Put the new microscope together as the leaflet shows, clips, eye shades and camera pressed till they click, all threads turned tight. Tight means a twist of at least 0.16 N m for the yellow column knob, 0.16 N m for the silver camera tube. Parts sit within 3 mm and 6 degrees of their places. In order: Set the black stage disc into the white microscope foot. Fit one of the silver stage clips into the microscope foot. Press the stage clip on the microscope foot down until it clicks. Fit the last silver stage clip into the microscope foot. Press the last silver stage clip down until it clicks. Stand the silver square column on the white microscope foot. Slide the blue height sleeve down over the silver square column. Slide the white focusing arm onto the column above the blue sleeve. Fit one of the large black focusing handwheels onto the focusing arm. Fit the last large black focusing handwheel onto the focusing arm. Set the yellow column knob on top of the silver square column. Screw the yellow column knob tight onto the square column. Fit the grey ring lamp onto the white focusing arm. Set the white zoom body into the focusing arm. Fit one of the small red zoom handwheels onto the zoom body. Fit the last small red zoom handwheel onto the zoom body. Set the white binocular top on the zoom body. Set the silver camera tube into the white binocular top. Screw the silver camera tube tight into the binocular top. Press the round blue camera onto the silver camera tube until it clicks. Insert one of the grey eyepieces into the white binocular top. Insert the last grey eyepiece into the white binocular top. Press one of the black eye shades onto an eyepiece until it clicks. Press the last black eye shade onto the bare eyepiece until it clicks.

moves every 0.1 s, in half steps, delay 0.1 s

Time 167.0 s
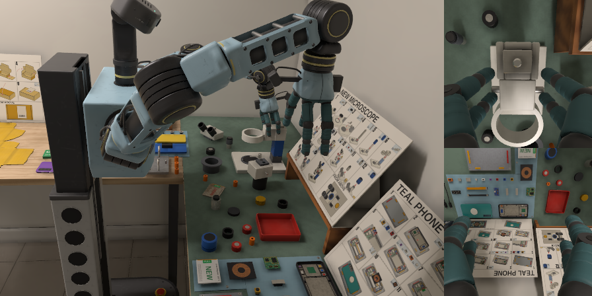C527 R549575421500600500487500599112t519434631i519566631m481566631r481434631e482550399 L560640575525597504512501401055t519536631i519464631m481464631r481536631e479587611

L492478497
L486456500
L483438511499502496500
L487434530497506494500
L495444566494514489500e456492526
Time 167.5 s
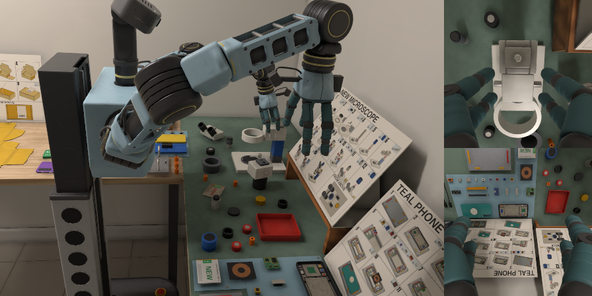C527 R549575421500600500487500599112t519434631i519566631m481566631r481434631e482550399 L559635576526597504512501401055t519536631i519464631m481464631r481536631e477586612

L508458599493522482500
L524490622492530472500
L541524622490538465500
L556568599492540458500
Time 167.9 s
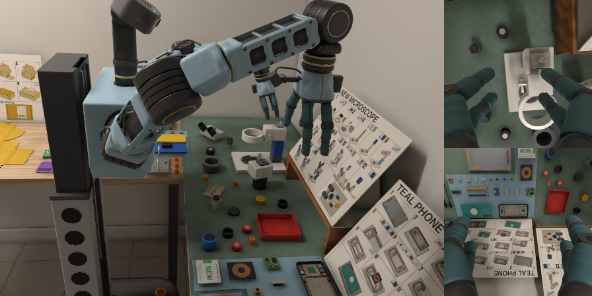C527 R549575421500600501487499599112t519434631i519566631m481566631r481434631e482550399 L559628588534594497501496400055t519536631i519464631m481464631r481536631e469586617

L566604567493542453500
L569626536495540452500
L568634518496536453500
L564626508499528459500
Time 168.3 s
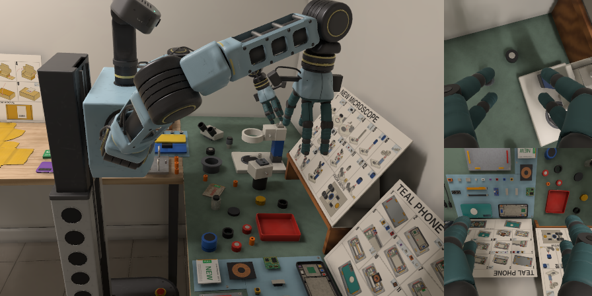C527 R549575421500600500488500599112t519434631i519566631m481566631r481434631e482550399 L570641601552584482477494403055t519536631i519464631m481464631r481536631e465594620

L555612502499522467500
L547590496500514477500
L540568492
L526542489
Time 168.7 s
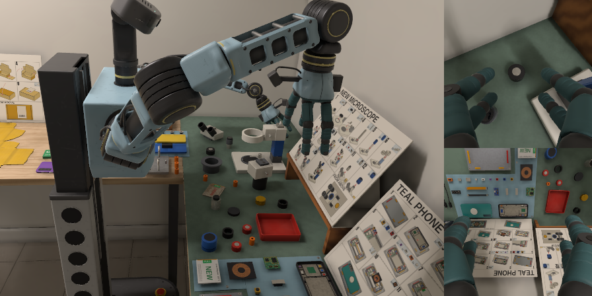C527 R549575421500600500487500599112t519434631i519566631m481566631r481434631e482550399 L580659602563572473462499407055t519536631i519464631m481464631r481536631e470603618

hold
L503508494
hold
hold
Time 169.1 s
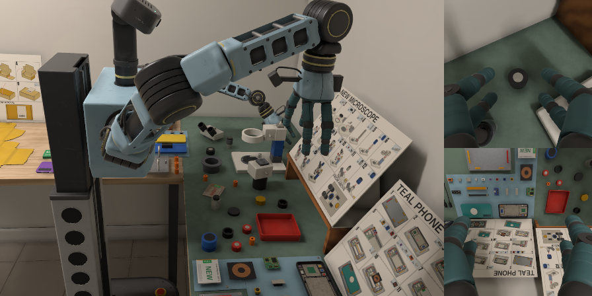C527 R549575421500600500487500599112t519434631i519566631m481566631r481434631e482550399 L583665601565571473461500408055t519536631i519464631m481464631r481536631e473606615

hold
hold
hold
L500498497
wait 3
L511512494t500499500i500502500m500502500r500498500
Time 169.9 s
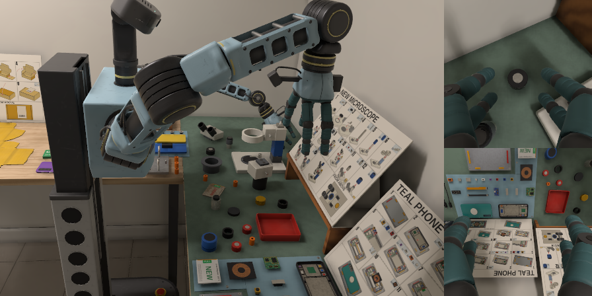C527 R549575421500600500487500599112t519434631i519566631m481566631r481434631e482550399 L584665600565571473462500408055t519536631i519464631m481464631r481536631e473607615

L524526487t500495499i500507499m500507499r500493499
L534536483t500499500i500501500m500501500r500499500
L534538483501500499500
L530532485
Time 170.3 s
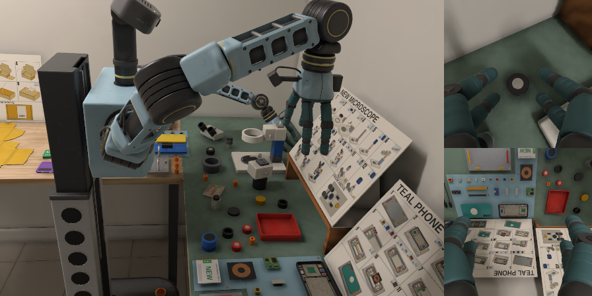C527 R549575421500600500487500599112t519434631i519566631m481566631r481434631e482550399 L588669599565571472461499408050t519533631i519467630m481467631r481533631e477609613

L523526489
L517520492
L513514493
hold
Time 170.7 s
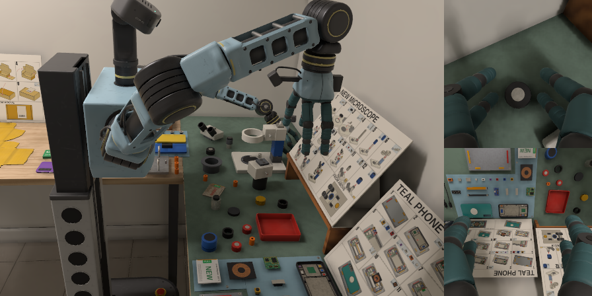C527 R549575421500600500487500599112t519434631i519566631m481566631r481434631e482550399 L592674597565571473461500408053t519534631i519466631m481466631r481534631e482612608

hold
L499500499
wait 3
Lt500491500i500508500m500508500r500493500
Lt500487500i500510500m500511500r500489500
